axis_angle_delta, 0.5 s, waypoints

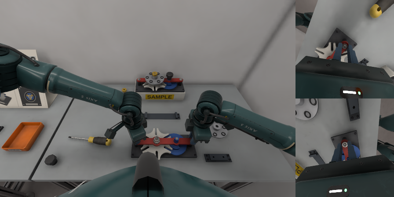R 371 -180 66, -1 0 -100, -100 4 1, 18. L 370 49 66, 1 0 -100, 91 42 1, 18. Base. Head 0 46. Camera 110 0 566, 70 0 -72, 0 -100 0

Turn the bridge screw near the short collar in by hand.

right position: 0.0 -0.1 0.1; rotation: 0.02 0.00 1.00 54.7
left position: 0.0 0.0 0.0; rotation: -0.01 0.00 1.00 56.0
base: 0.0 0.0 0.0
head: 0.1 -0.1
